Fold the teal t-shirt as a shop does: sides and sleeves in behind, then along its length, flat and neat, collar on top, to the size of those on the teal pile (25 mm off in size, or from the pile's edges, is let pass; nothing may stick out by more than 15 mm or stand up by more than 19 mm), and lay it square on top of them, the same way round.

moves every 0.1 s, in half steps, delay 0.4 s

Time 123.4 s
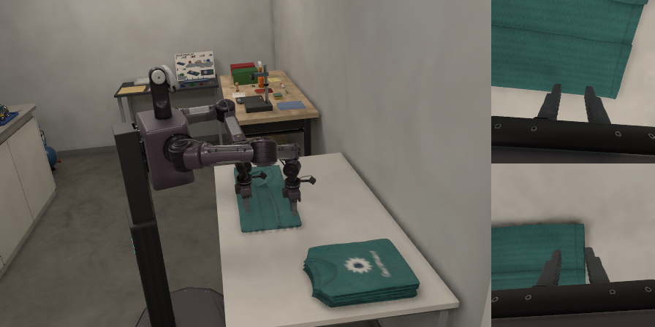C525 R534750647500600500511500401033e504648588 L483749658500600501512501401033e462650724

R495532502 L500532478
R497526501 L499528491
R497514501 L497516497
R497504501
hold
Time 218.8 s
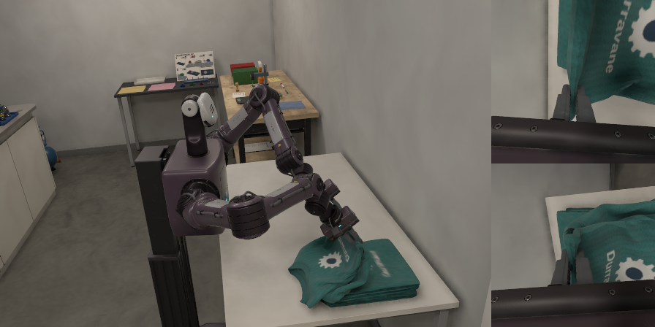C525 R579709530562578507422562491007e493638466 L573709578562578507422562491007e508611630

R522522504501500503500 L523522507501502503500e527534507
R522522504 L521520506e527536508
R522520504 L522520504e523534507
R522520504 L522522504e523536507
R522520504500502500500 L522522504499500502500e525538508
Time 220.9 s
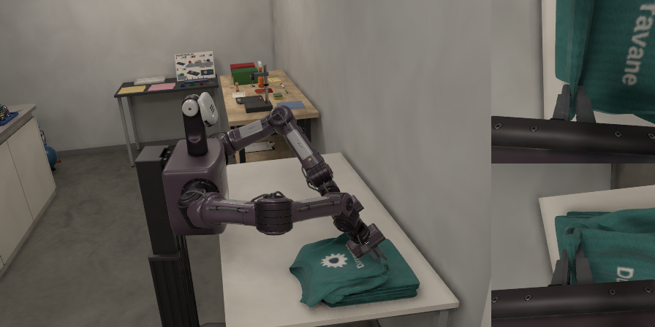C525 R599729532558581507420559491007e509645478 L594729580559581507420559491007e524635633

R509508504 L509508506e508522501
R513512505 L513512505499500502500e511530504
R516512504499500502500 L515514506e510528502
R516512504 L516514504e508524497
R516514504 L516514504499500502500
R516514502499500502500 L516514504
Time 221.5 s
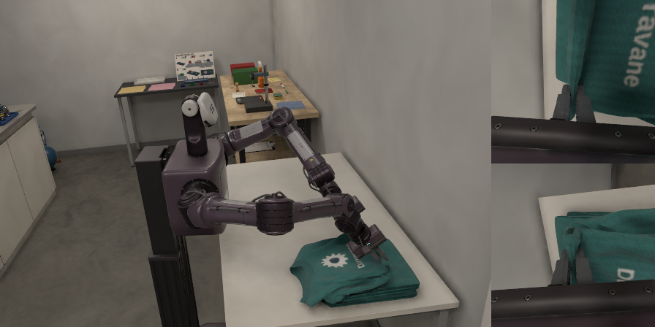C525 R601730533558581507419559491007e509646479 L595730580558581507420559491007e525636634

R516514504 L516514504
R516514504 L516514504
R517514505 L517514505499500502500e507526492
R517514505499500502500 L517514505e507530498
R516514504 L517514507499500502500e508532497
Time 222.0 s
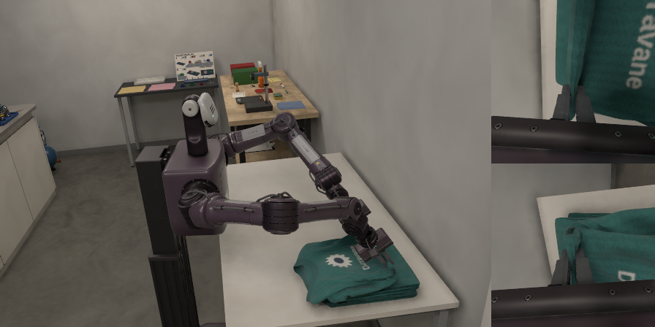C525 R606735533557582507418557490007e513648483 L601734581557582506419557491007e527642634

R517512505 L517514507e506526491
R518512503501500503500 L517514505499500502500e505526487
R518510503 L518512503501500503500
R518510503499500502500 L517512505500500504500
R517512505499502504500 L517510505
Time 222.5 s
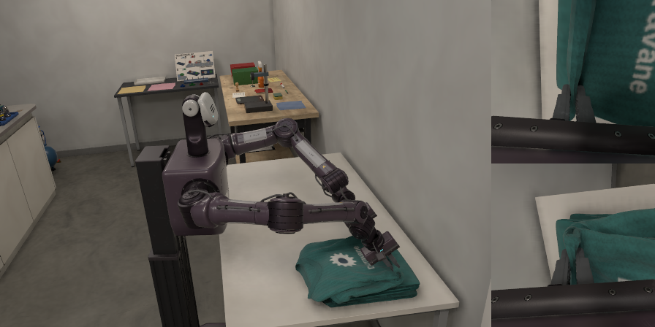C525 R611739534556583506418556490007e516651488 L606739582556583506418556490007e528647633

R518512503499502504500 L517512505499500502500
R520512504499500502500 L519512506499500502500e504536484
R518512503499500502500 L519512506499500504500e504540484
R518512503499500504500 L517514507499500504500
R517512505500500504500 L517512505500500504500
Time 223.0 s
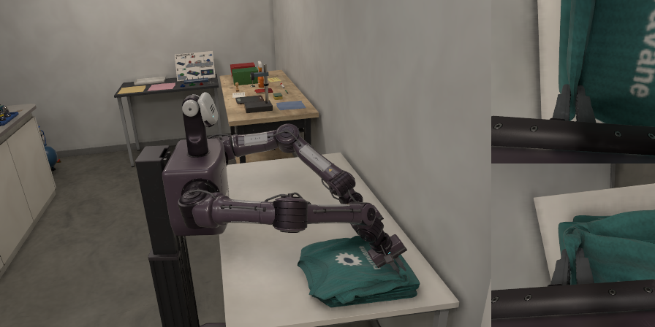C525 R617743535553585506416553491007e520654494 L611743582553584506416554490007e529652630

R516512504500500504500 L517510505500500504500
R514512501499500504500 L514510503
R513512501 L513510505499500502500
R510512502499500502500 L511510504
R508512501
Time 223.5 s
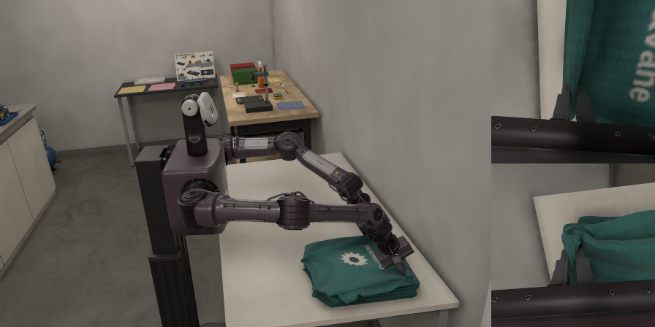C525 R622746535550586506414550490008e523658501 L617746583550587506414550490007e529659626

R504512501
hold
hold
hold
R502508501 L503506503
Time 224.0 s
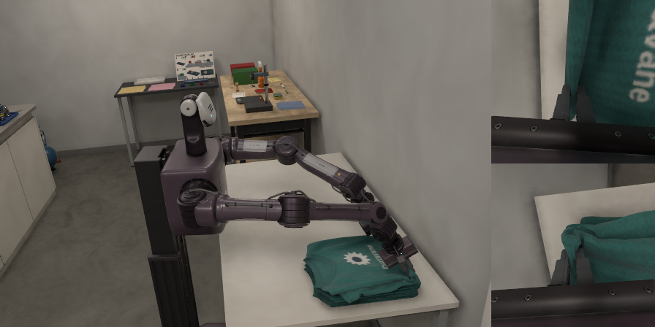C525 R625746536548587506413549490008e524660507 L619746583549587505413549490007e529662622

R502504501 L503502503
R502502501 L503500503502500501500
R500500500500500500510 L500496504501500503510
R498498499 L499496504
R498498499500500500522 L499496504501500498522
R498498499
L493498502
L491502501499500502500
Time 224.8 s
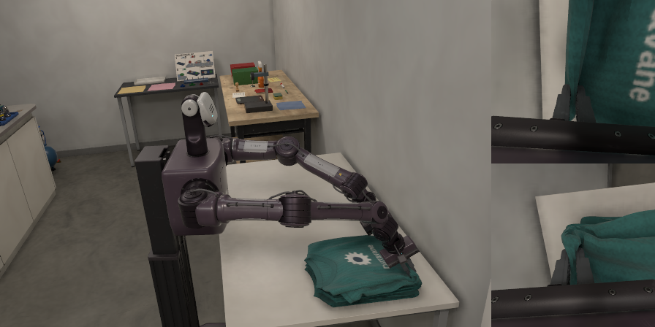C525 R625746536548588506413548490008e525660507 L620746583547588506413548490007e529662621

L491502501
hold
hold
hold
R497502501500500500500 L497502501501500498500
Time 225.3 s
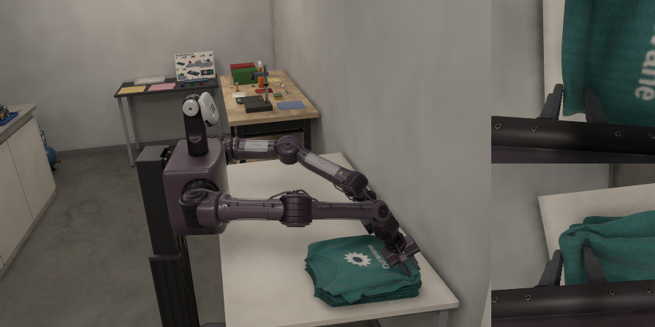C525 R626745536548587506413549490029e525660507 L621745584548587506413548490029e529661621

R504502501501500498500 L503500503500500496500
R512500503500500496500 L511500504500500496500
R518500503500500494500 L517498505500500494500
R523500503501500492500 L520498504501500492500
R520498504501500492500 L522496504501500492500
R517492505500500494500 L517494505500500494500
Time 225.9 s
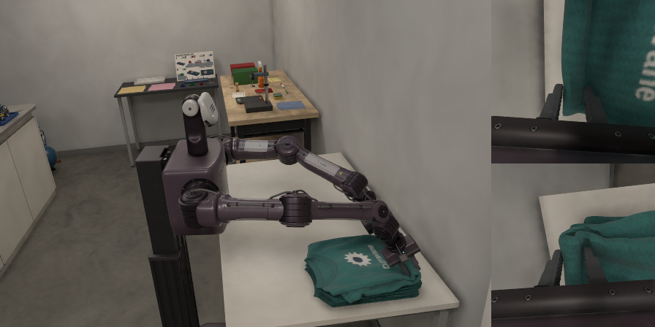C525 R627745536549587506414549490030e525660508 L621745584549587506414550490029e529661621

R514488503500500494500 L511490504500500494500
R506482502 L506482502
R500478500 L501476503500500496500
R497474501499500497500 L497474503
R497474501 L494476504
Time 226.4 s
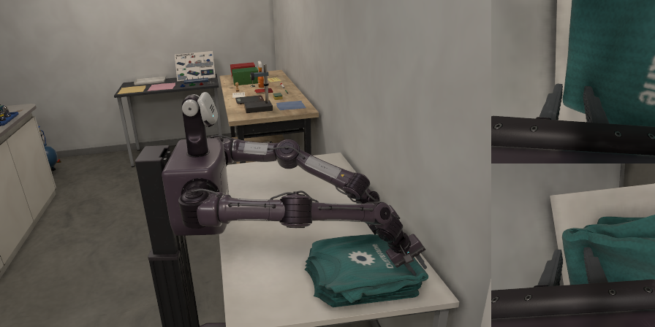C525 R633744536554584506417554490030e525663511 L627744584554584507417554490029e528664618

R493476502 L492476503
R489478500 L488478502
R487478499 L486478503
R486480499e498484499 L484480502
R483480500501500503500 L484480502501500503500
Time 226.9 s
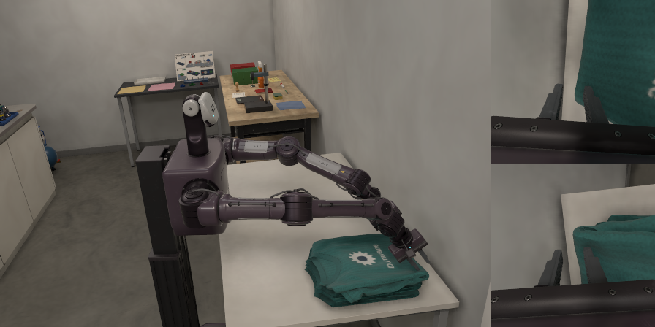C525 R634739537556583506418556490030e525660510 L629739584556582507418557490029e528661619

R483478500 L483480500
R486478499 L483480500499500502500
R486480499499500502500 L484480502499500502500
R487482501 L486482503
R488486502499500502500 L488486502499500502500
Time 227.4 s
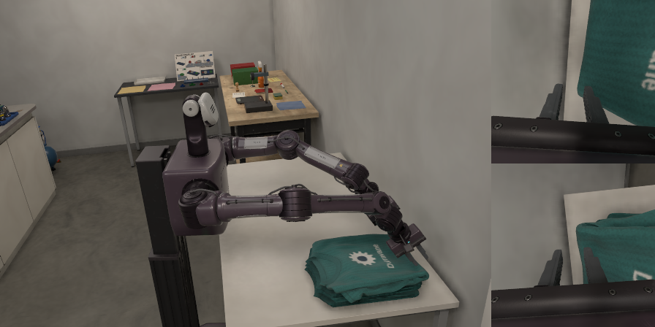C525 R632734536555583506418556490030e524654507 L626733584556583507418556491029e528656622

R489488500 L491488501
R492490499 L491492501
hold
hold
L497498503
